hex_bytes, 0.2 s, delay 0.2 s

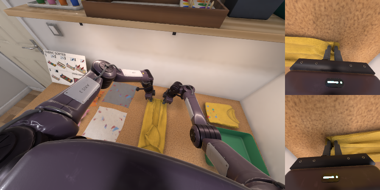R 183 693 428, -22 97 6, -22 1 -98, 12. L 75 694 453, 22 98 -5, 22 0 98, 11. Base. Camera 711, 0 81 59, 100 0 0

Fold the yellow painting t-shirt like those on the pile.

7FE81E8017F3806801FD88037E57FD8167FA7FCFA5800800800
